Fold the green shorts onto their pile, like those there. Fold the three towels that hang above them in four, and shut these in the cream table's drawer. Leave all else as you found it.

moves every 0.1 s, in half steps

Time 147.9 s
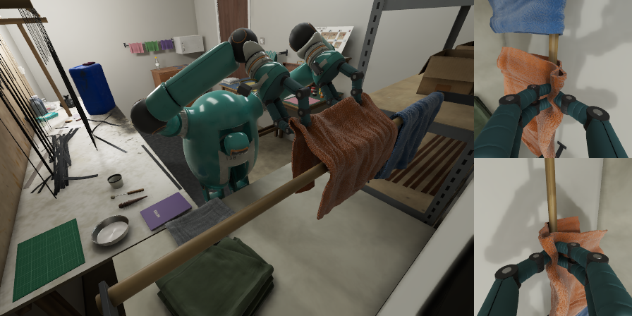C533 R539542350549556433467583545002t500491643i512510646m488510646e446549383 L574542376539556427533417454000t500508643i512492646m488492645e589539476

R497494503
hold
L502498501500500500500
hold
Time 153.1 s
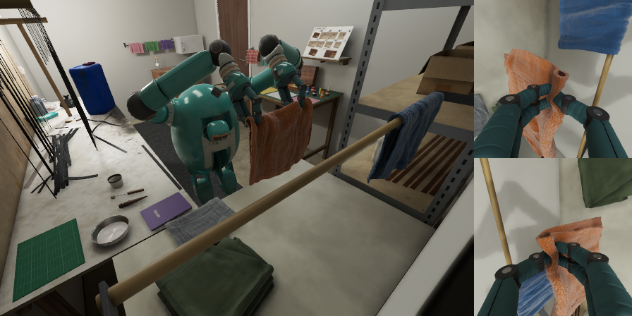C533 R518560391543571444458571557001t500492643i512510646m488510646e427552418 L554560418535570438542429444000t500507643i512491646m488492645e568544516

R506570515517500512500 L508570513517500512500
R506570515517500512500 L506568513517500512500
R506568515517500512500 L506568515517500512500
R506570513515502511500 L506570515517500512500
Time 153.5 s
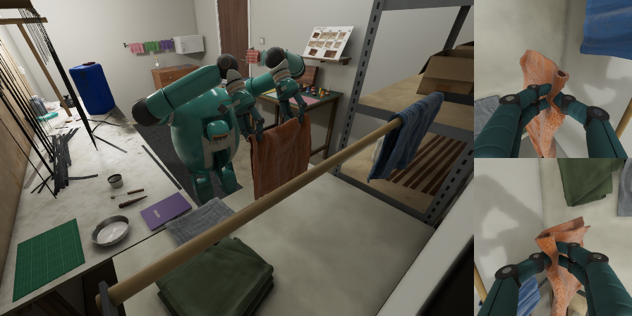C533 R519575395536581453452559565001t500492643i512510646m488511646e430558416 L555575421528580447548441435000t500507643i512491646m488492646e572549516

R506570513515502511500 L506570513518500510500
R506570515517500512500 L508570513518500510500
R506570515517500512500 L508570513517500512500
R506570513516500514500 L508572513517500512500
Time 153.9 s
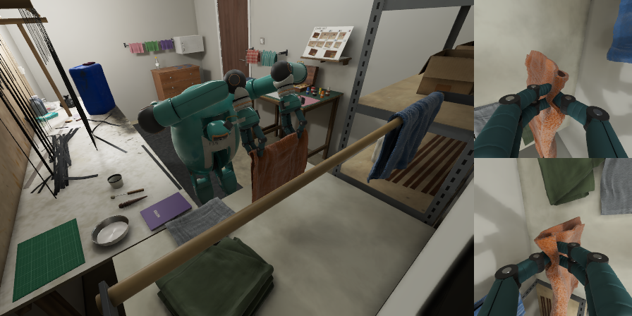C533 R520591398528589463448547571001t500492643i512510646m488511646e433564415 L557591425521588458552454429000t500507643i512491646m488492646e575556515

R508570515516500514500 L508570513517500512500
R506570515515502511500 L506570513515500511500e509524499
R506568513515502511500 L506568513515500511500
R504564512515500511500 L506566513515500511500
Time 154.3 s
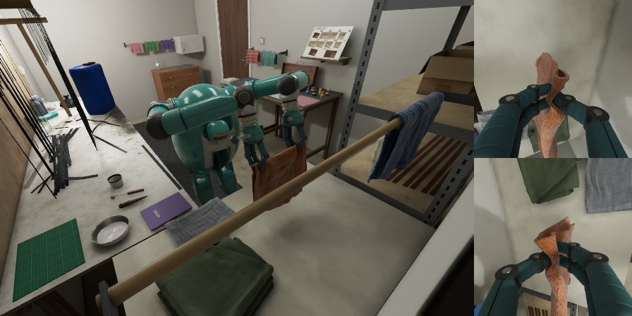C533 R522606401519594473445533577001t500492642i512510646m488511646e438570415 L558606428513594469556467424000t500507643i512491646m488492646e577562515

R504558512514500509500 L507556511514500509500
R504546508510500508500 L503546509510500508500
R502530507507500504500 L502530507507500504500
R501518504 L501518504505500504500
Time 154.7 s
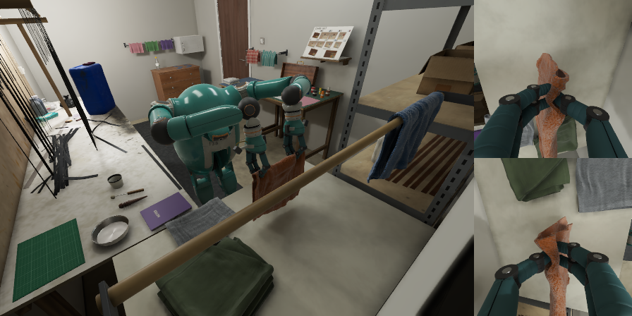C533 R522615403515597480443525579001t500492642i512510646m488511646e441575415 L559615430509597476557475422000t500506643i512491646m488492646e578567514

R501508503502500501500
R500502500 L500502500
hold
hold
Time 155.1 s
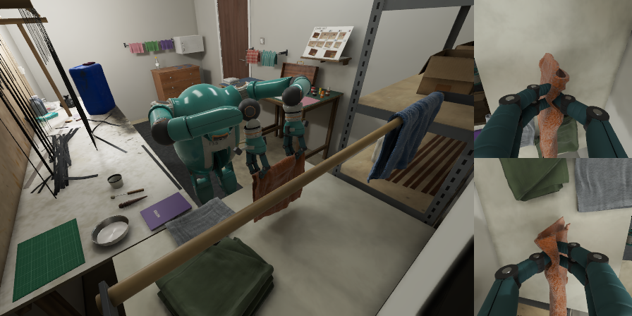C533 R522615403514597481443524579001t500492642i512510646m488511646e441575415 L559615430508597476557476421000t500506643i512491646m488492646e578567514

hold
hold
hold
hold
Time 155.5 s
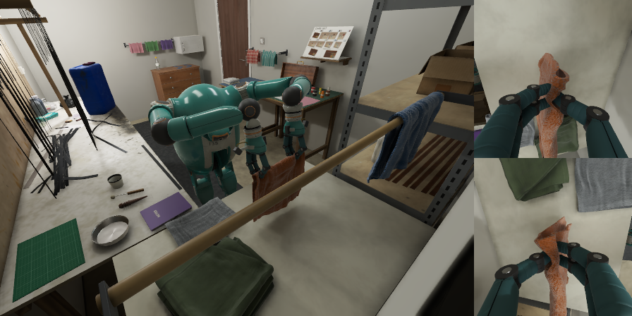C533 R522615403514597480443524579001t500492642i512510646m488511646e441575415 L559615430508597476557476422000t500506643i512491646m488492646e578567514

hold
hold
hold
hold
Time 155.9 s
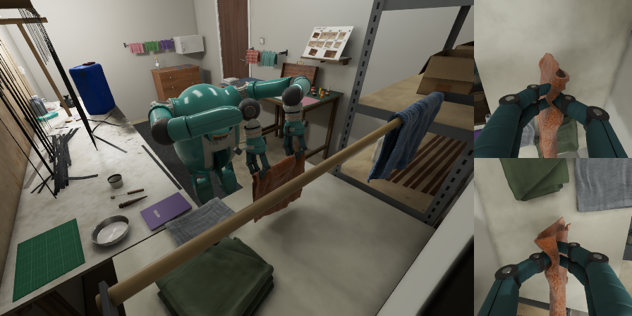C533 R522615403514597480443524579001t500492642i512510646m488511646e441575415 L559615430508597476557476422000t500506643i512491646m488492646e578567514

hold
hold
hold
hold
hold
